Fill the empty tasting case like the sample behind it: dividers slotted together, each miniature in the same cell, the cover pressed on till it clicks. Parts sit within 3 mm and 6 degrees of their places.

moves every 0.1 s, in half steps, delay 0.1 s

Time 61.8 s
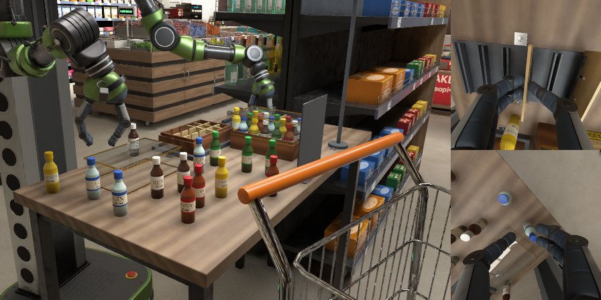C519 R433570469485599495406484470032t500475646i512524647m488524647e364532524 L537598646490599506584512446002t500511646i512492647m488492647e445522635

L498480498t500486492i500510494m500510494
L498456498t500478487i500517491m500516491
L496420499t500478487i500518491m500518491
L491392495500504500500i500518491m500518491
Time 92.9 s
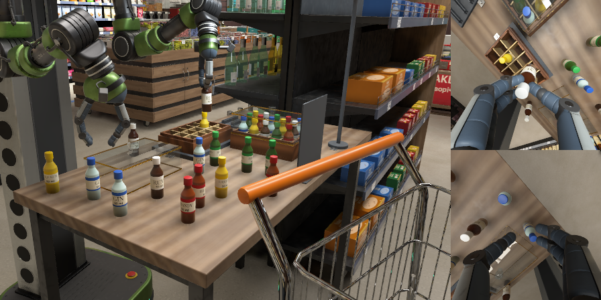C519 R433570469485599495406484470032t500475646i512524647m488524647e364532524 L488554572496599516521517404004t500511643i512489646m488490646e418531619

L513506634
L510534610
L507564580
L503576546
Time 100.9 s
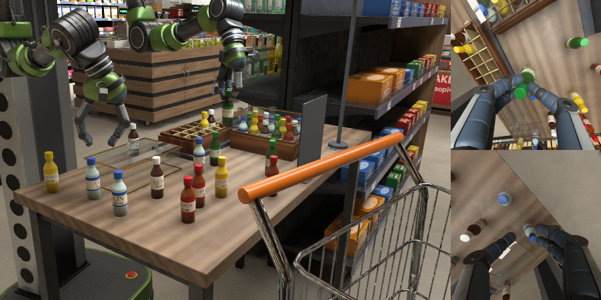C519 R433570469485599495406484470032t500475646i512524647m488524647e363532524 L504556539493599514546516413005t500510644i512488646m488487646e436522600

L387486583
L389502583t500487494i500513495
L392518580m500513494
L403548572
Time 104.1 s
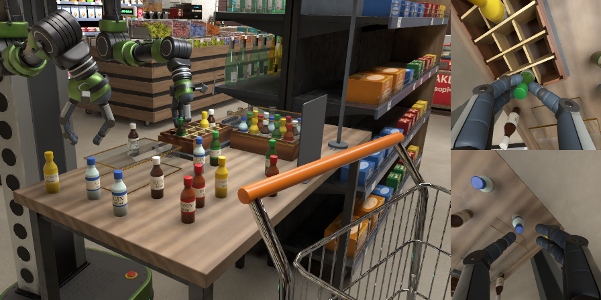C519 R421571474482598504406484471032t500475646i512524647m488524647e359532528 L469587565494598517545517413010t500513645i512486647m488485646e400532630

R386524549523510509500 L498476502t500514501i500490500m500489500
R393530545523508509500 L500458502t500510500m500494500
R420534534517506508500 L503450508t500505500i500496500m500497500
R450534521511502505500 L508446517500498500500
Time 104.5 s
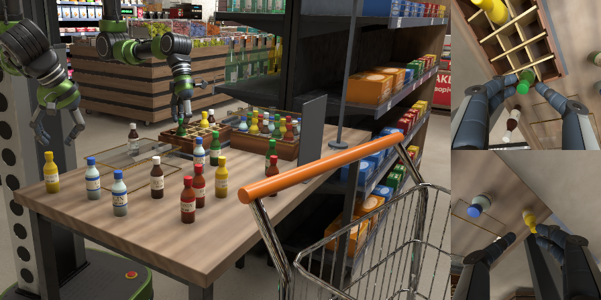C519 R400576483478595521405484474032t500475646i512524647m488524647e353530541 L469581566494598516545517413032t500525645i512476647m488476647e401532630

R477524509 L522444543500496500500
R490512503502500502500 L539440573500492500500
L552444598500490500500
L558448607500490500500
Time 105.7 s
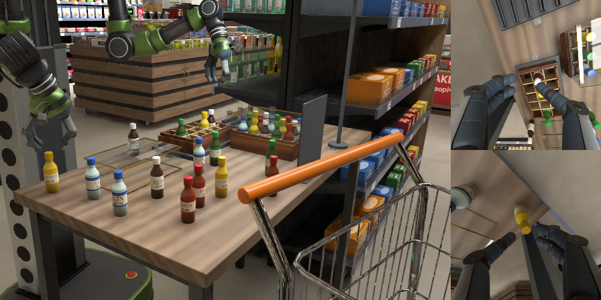C519 R397579484477594523405483474032t500475646i512524647m488524647e353530543 L496557614491599514558516420032t500526645i512476647m488476647e409532626

L563468616500490500500
L563468616500490500500
L561470617500490500500
L563470616502490500500
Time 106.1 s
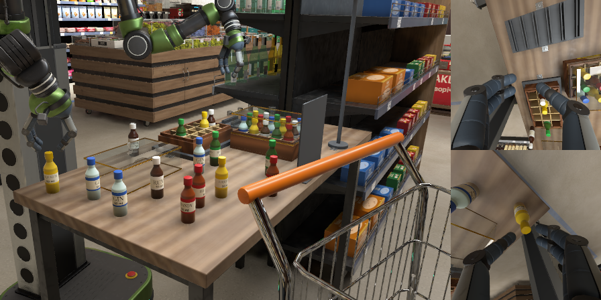C519 R397579484477595523405483474032t500475646i512524647m488524647e353530543 L508552635490599512563516424032t500526645i512476647m488476647e423530629

L563472614502490500500
L563472614500490500500
L563474616500490498500
L563476616500488498500
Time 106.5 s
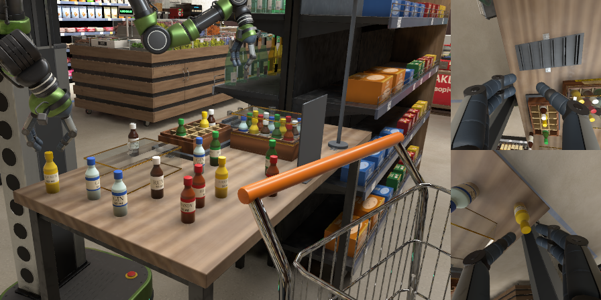C519 R397579484477595523405483474032t500475646i512524647m488524647e353530543 L519547655489599511568516428032t500526645i512476647m488476647e437526636

L563480614500490498500
L558484609500490500500
L547494590502492500500
L533502564502494500500
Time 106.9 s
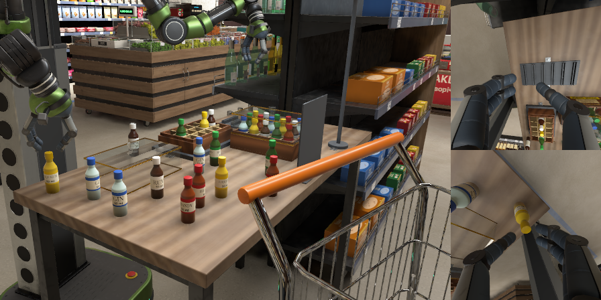C519 R397579484477595523405483474032t500475646i512524647m488524647e353530543 L531544675488599510572515433032t500526645i512476647m488476647e450518647

L517504534
hold
hold
hold
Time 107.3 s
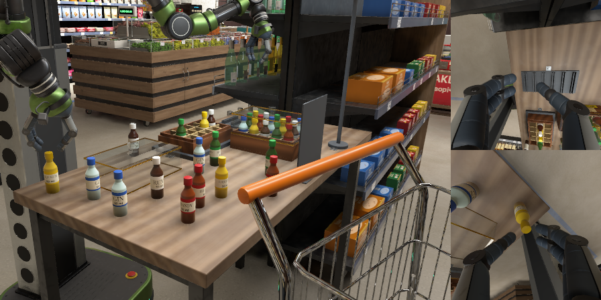C519 R397579484477595523405483474032t500475646i512524647m488524647e353530543 L534545682488599510574516434032t500526645i512476647m488476647e454514651

hold
hold
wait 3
L495498497
hold
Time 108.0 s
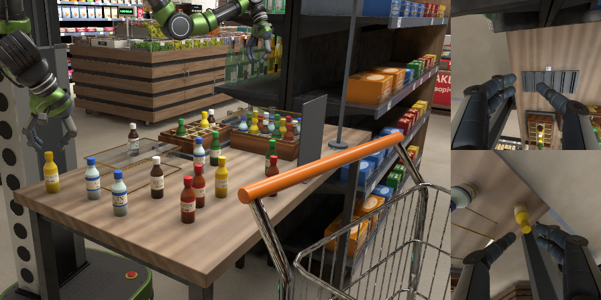C519 R397579484477595523405483474032t500475646i512524647m488524647e353530543 L534545682488599510574516434032t500526645i512476647m488476647e454514651

hold
hold
R498526498t500505500i500496500m500496500
R496548499t500506500i500495500m500495500
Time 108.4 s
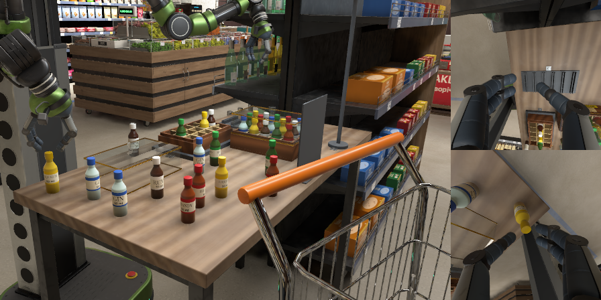C519 R397579484477595523405483474031t500475646i512524647m488524647e353530543 L534545682488599510574516434032t500526645i512476647m488476647e454514651

R496554499t500506500i500495500m500495500
R496540499t500506500i500495500m500495500
R498522498t500506500i500495500m500495500
Rt500506500i500495500m500495500
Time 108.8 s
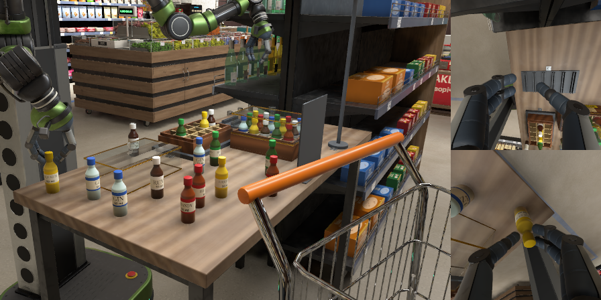C519 R397587484477594523405483474017t500483646i512518647m488518647e353529543 L534545682488599510574516434032t500526645i512476647m488476647e454514651

Rt500506500i500495500m500495500
Rt500501500i500495500m500499500
Rt500505498i500497499m500496498
R498498500t500513494i500492497m500489496
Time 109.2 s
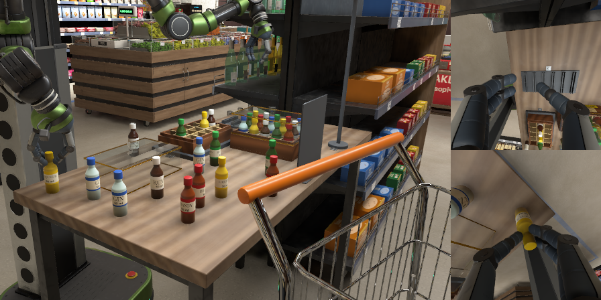C519 R397588484477595523405483474010t500487646i512513647m488516647e353529543 L534545682488599510574516434032t500526645i512476647m488476647e454514651

R498482500t500515493i500491496m500488495
R500460502t500513494m500489496
R511428508498498498500t500511495i500491496
R527404516498496498500t500510496m500491497
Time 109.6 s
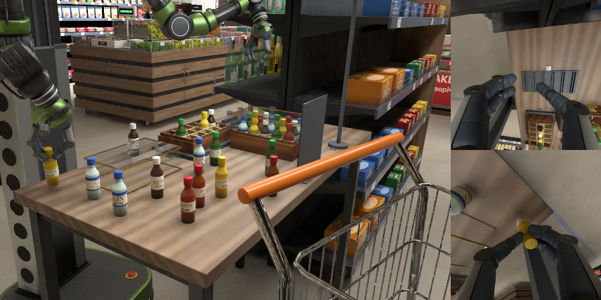C519 R397584484477595523405483474005t500490644i512512646m488513646e353529543 L534545681488599510574516434032t500526645i512476647m488476647e454514651

R549398531498492498500t500512495i500489496m500490497
R569408545495490497500t500513494i500488495m500489496
R583424557495488497500t500515493i500487494m500488495
R590436566495486497500t500514494m500489496
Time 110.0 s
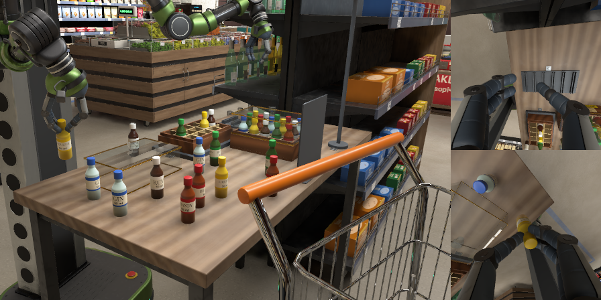C519 R407567490477596519406483470005t500490645i512512646m488512646e351530541 L534545682488599510574516434032t500526645i512476647m488476647e454514651

R593448574495484497500t500513494i500488495
R594458582495484495500
R591468588495484495500
R588474593495484495500
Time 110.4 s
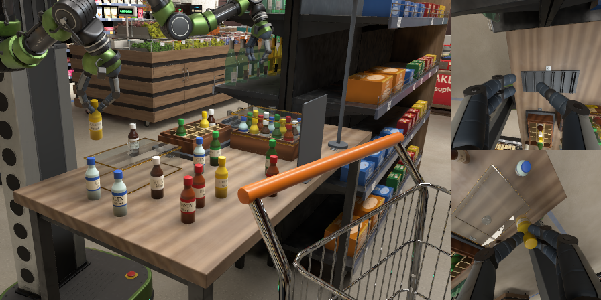C519 R424558503477596513409483461004t500490645i512512646m488512646e350531532 L534545681488599510574516434032t500526645i512476647m488476647e454514651

R585480599493482495500
R581486602493482493500t500512495i500489495m500491496
R576490606493482493500
R570492611495482495500
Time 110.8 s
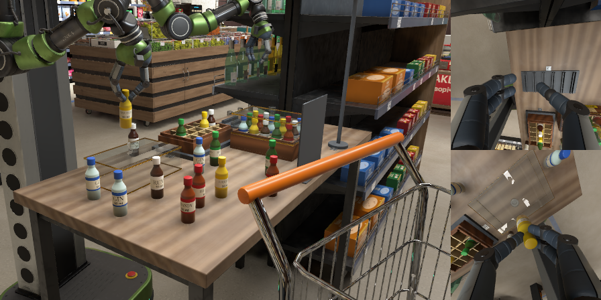C519 R439555521479598505414483452004t500490645i512512646m488512646e357532525 L534545682488599510574516434032t500526645i512476647m488476647e454514651

R563494614493482495500
R559496617493482495500
R551498620493484495500
R546502623495484495500
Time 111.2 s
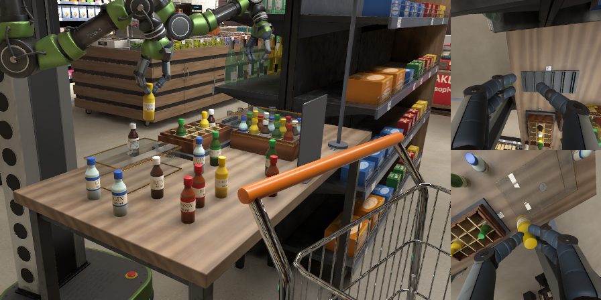C519 R451554541481598498419483444005t500490645i512512646m488512646e367532524 L534545682488599510574516434032t500526645i512476647m488476647e454514651

R540508626495484495500
R534518622495482495500
R526540609495484497500
R519560590495488497500
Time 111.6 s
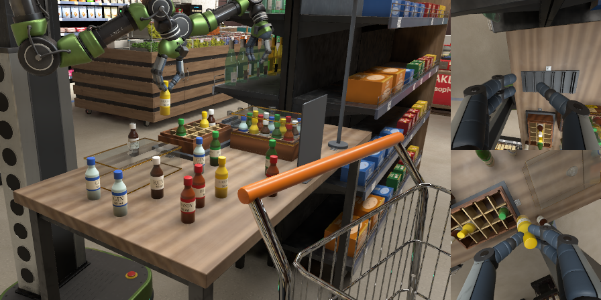C519 R459557565484598492426482435005t500490645i512512646m488512646e379530530 L534545682488599510574516434032t500526645i512476647m488476647e454514651

R510568555
R503560524
R498538502
hold
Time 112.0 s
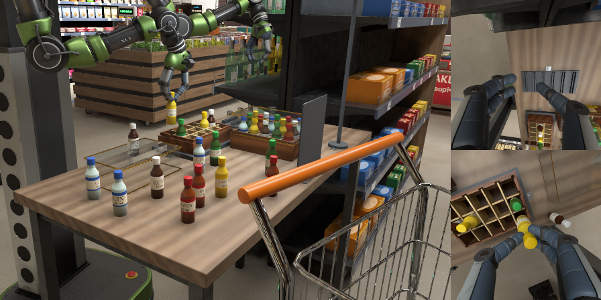C519 R460567573485598490427482434005t500490645i512512646m488512646e380530532 L534545682488599510574516434032t500526645i512476647m488476647e454514651

hold
R498500498
hold
R498500500
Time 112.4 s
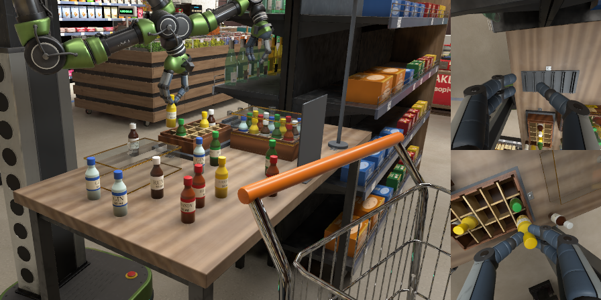C519 R460568573485598490427482434005t500490645i512512646m488512646e379530531 L534545682488599510574516434032t500526645i512476647m488476647e454514651

R496510499501498496500
R494522499501498492500
R492536499
R494544499
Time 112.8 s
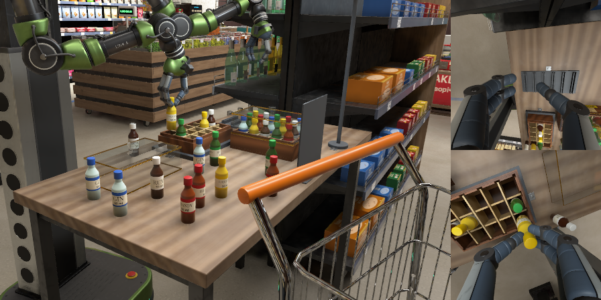C519 R460571573488599490427484433005t500490645i512512646m488512646e378531531 L534545682488599510574516434032t500526645i512476647m488476647e454514651

R496554499
R498560498
R500556498
R498546498
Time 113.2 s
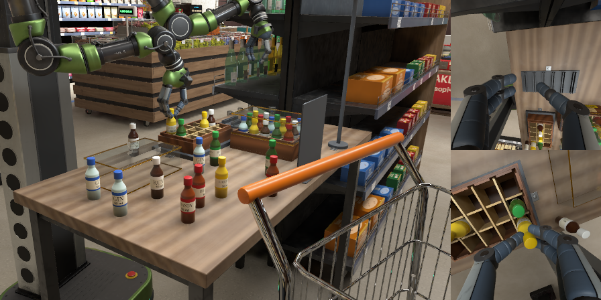C519 R460581573488599490427485433004t500490645i512512646m488512646e375531530 L534545682488599510574516434032t500526645i512476647m488476647e454514651

R498530498
R496516501
R498506500
hold
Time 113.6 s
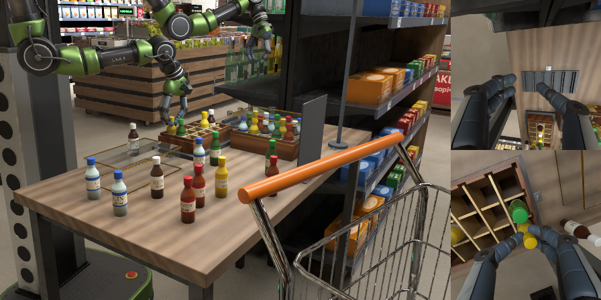C519 R460586573489599490427485433005t500490645i512512646m488512646e375531529 L534545682488599510574516434032t500526645i512476647m488476647e454514651

Rt500511495i500488494
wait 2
R498502498t500506498i500494498m500495499
R498504498t500500501i500500501m500499500
Rt500498500i500501500m500501500
Rt500497500i500503500m500503500
R496502499t500496500i500504500m500504500
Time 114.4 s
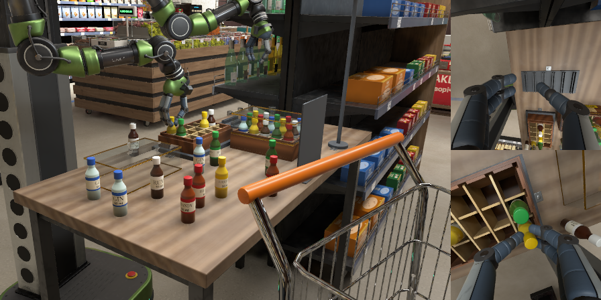C519 R460587573489599490427485433007t500489645i512513646m488514646e375531529 L534545682488599510574516434032t500526645i512476647m488476647e454514651

R496496499t500490500i500509500m500508500
R496476499t500486500i500510500m500510500
R498458498i500507500m500506500
R499446494t500495500i500503500
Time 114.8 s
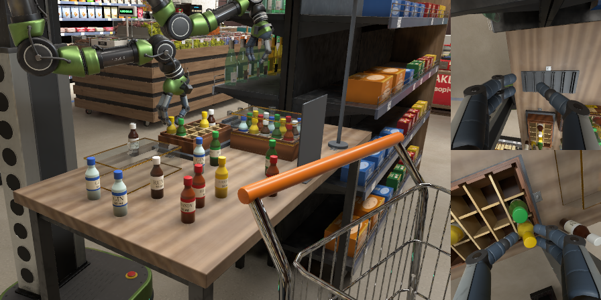C519 R460585573489599490427485433028t500477645i512522646m488522646e375531529 L534545682488599510574516434032t500526645i512476647m488476647e454514651

R500442486
R506438455500498500500
R513436421500496500500
R519446390498494500500
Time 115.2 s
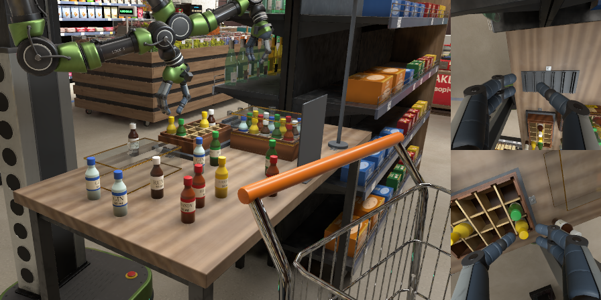C519 R461574568489599490428485433032t500474645i512524646m488524646e375531529 L534545682488599510574516434032t500526645i512476647m488476647e454514651

R523460376498492500500
R524474369498492500500
R526482367498492500500
R525490365498492500500
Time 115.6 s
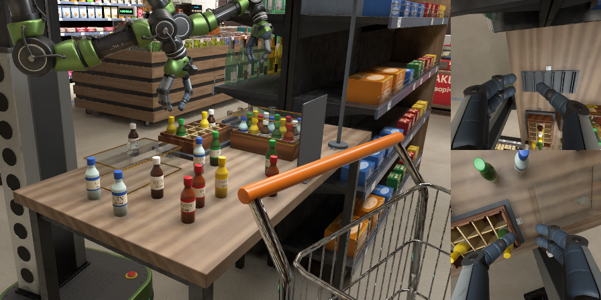C519 R465568547489599490431485429032t500475645i512524646m488524646e376531526 L534545681488599510574516434032t500526645i512476647m488476647e454514651

R525496365498490500500
R525500365498490500500
R525502365498492500500
R525504363498492500500
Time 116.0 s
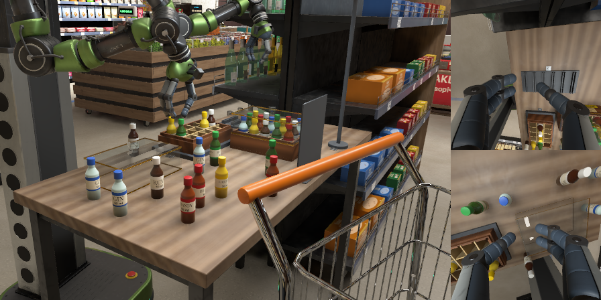C519 R470567523489599489435485426032t500475645i512524646m488524646e380531523 L534545682488599510574516434032t500526645i512476647m488476647e454514651

R523508363498492500500
R523510365498492500500
R523512365498492500500
R526514367498492500500
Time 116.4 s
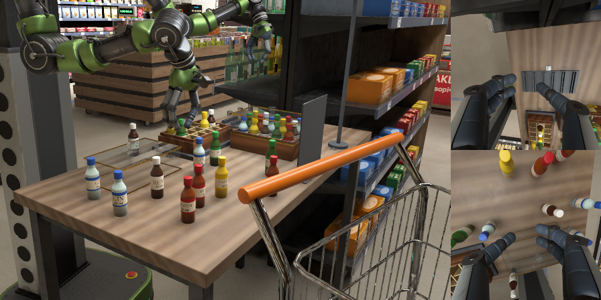C519 R475569499490599488439484423032t500475645i512524646m488523646e388529517 L534545682488599510574516434032t500526645i512476647m488476647e454514651

R525516365498492500500
R524518367498492500500
R524522367498492500500
R524526369498492500500
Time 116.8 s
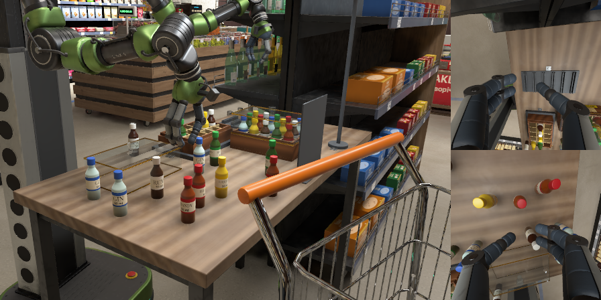C519 R480572475490599487443483420032t500475645i512524646m488524646e397524508 L534545682488599510574516434032t500526645i512476647m488476647e454514651

R523530376498492498500
R516532403498494498500
R509530434
R503520467
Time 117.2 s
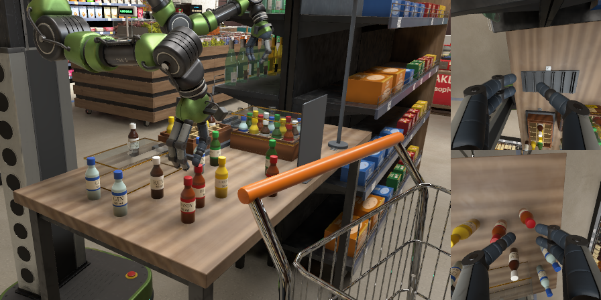C519 R484578455490599486446483417032t500475645i512524646m488524646e407517496 L534545681488599510574516434032t500526645i512476647m488476647e454514651

hold
R498500498500498500500
hold
hold
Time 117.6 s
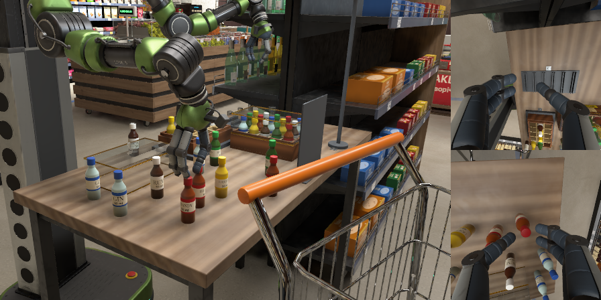C519 R484580452491599486447483417032t500475645i512524646m488523646e408515493 L534545682488599510574516434032t500526645i512476647m488476647e454514651

R498522500t500503500i500496500m500496500
R498544500t500504500i500495500
R498550500m500495500
R498538500t500504500i500495500m500495500
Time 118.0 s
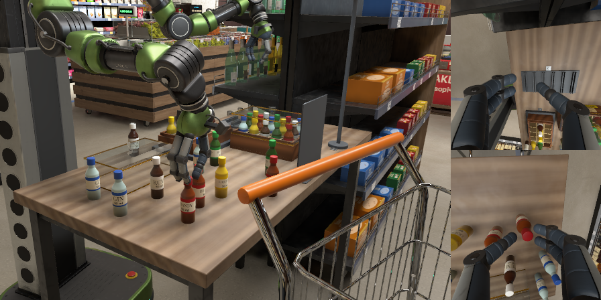C519 R485584452490599486447483417025t500477645i512520646m488520646e409514493 L534545682488599510574516434032t500526645i512476647m488476647e454514651

R496520501t500504500i500495500m500495500
Ri500495500m500495500
Rt500504500i500495500m500495500
Rt500504501i500495500m500495500
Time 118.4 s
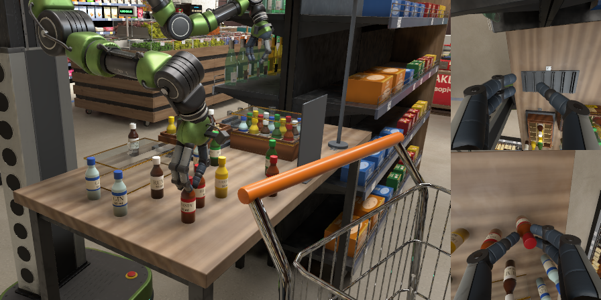C519 R484588452490599486447483417016t500482645i512515647m488515647e410514493 L534545682488599510574516434032t500526645i512476647m488476647e454514651

Ri500495500m500495500
R498496500t500504500i500497500
R498478500t500501500i500499500m500499500
R498454502t500509496i500494497m500493497
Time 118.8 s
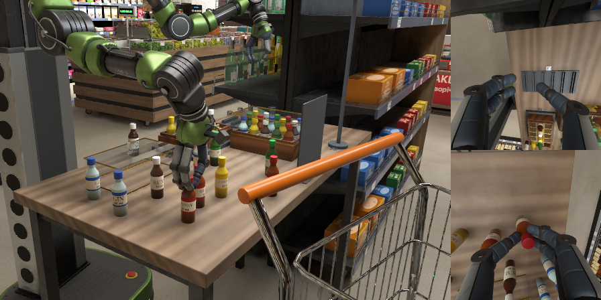C519 R484588452490599486447483417008t500485646i512511647m488511647e410514493 L534545682488599510574516434032t500526645i512476647m488476647e454514651

R497418507t500516492i500488494m500488494
R496390515t500517492i500487494m500487494
R493374533t500515493
R491376554i500487494m500487494
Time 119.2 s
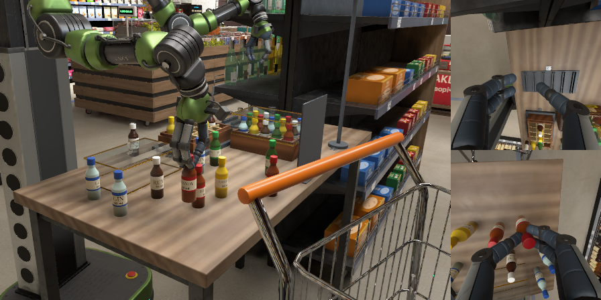C519 R485573454491599486447483417004t500488644i512510646m488510646e408515494 L534545681488599510574516434032t500526645i512476647m488476647e454514651

R489396582500500500500
R489420605m500486494
R487452623
R486474631
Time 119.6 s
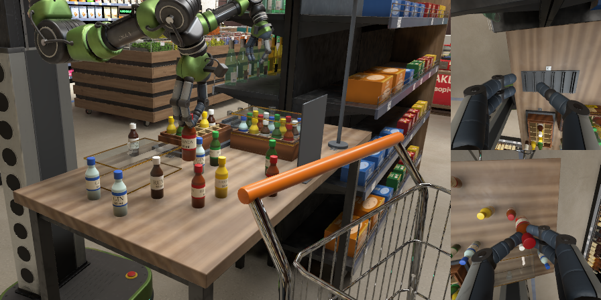C519 R483555472491598485447483417004t500488644i512509646m488510646e404520503 L534545682488599510574516434032t500526645i512476647m488476647e454514651

R485490637
R485496637
R485500637
R485500637
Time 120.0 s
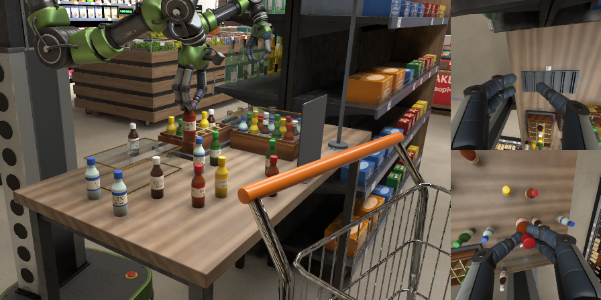C519 R481554493491598485447482417004t500488644i512509646m488510646e400524511 L534545682488599510574516434032t500526645i512476647m488476647e454514651

R485500637
R485498637
R485498637
R485498637
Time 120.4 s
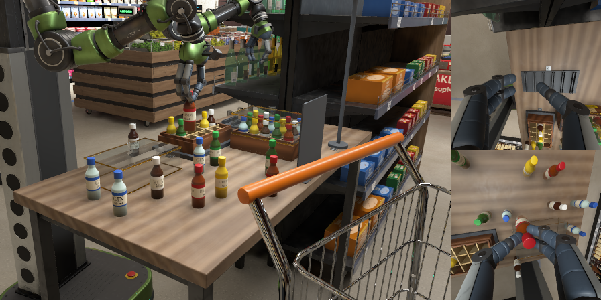C519 R479554518491598485447482417004t500488644i512509646m488510646e395526520 L534545682488599510574516434032t500526645i512476647m488476647e454514651

R485498637
R485498635
R485500635
R485498637
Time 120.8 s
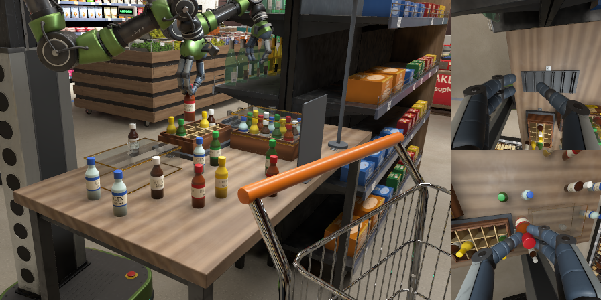C519 R477554543491598485447482417004t500488644i512509646m488510646e393527526 L534545682488599510574516434032t500526645i512476647m488476647e454514651

R485498637
R487504633
R488532613
R488564587t500513494
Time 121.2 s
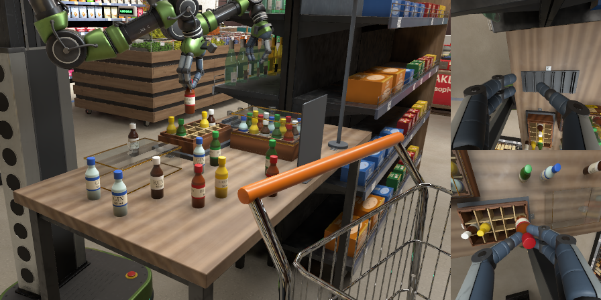C519 R475555567491598484447482417004t500488644i512509646m488510646e394526534 L534545682488599510574516434032t500526645i512476647m488476647e454514651

R491576550
R495568521
R497540505
R498518498
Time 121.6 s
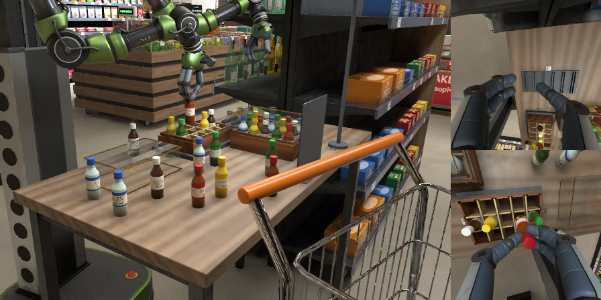C519 R474567576490598485447482417004t500488644i512509646m488510646e392527536 L534545682488599510574516434032t500526645i512476647m488476647e454514651

hold
hold
hold
hold
hold
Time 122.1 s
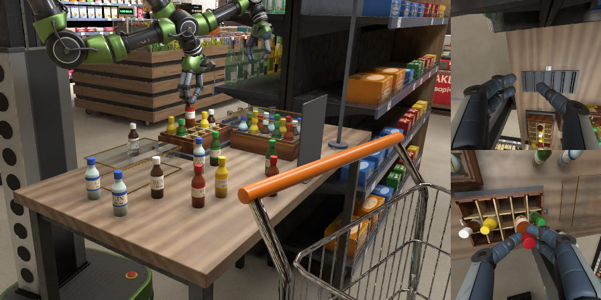C519 R474568576491598485447482417004t500488644i512509646m488510646e392527536 L534545682488599510574516434032t500526645i512476647m488476647e454514651

R496496499
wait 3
R495510497502500500500
R493524495t500513495i500486494m500485493
R493538495
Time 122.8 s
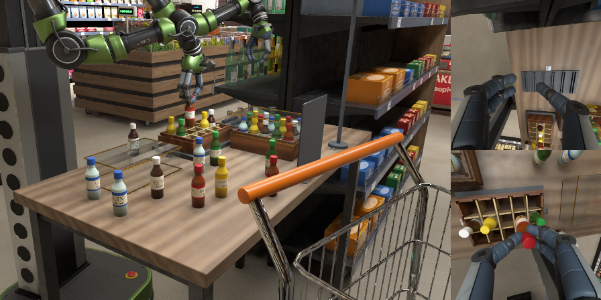C519 R474568576491598485447483417004t500488644i512509646m488510646e391527536 L534545682488599510574516434032t500526645i512476647m488476647e454514651

R495544497
R496554499
R498560498t500513495i500487494m500487493
R498556498i500488494m500487494
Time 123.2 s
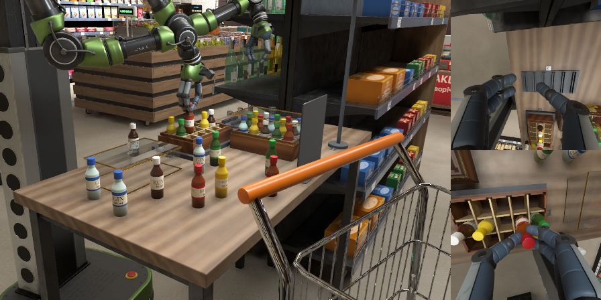C519 R474576575491599486447483417004t500487644i512509646m488509646e390527535 L534545682488599510574516434032t500526645i512476647m488476647e454514651

R498546498t500512495
R498530498
R498516500m500488494
hold
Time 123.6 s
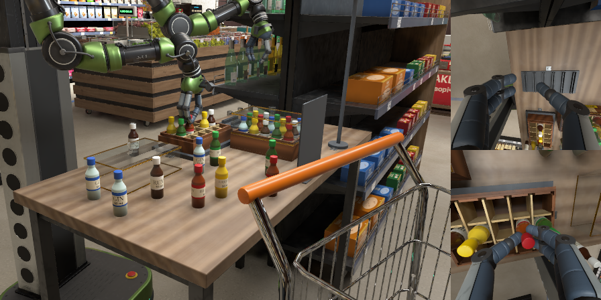C519 R474585575491599486447483417004t500487645i512509646m488509646e389528535 L534545682488599510574516434032t500526645i512476647m488476647e454514651

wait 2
R498504498t500506498i500494497m500494497
Rt500499500i500499500m500499500
Rt500498500i500501500m500501500
R496504499t500497500i500503500m500502500
R496502499t500496500i500504500m500504500
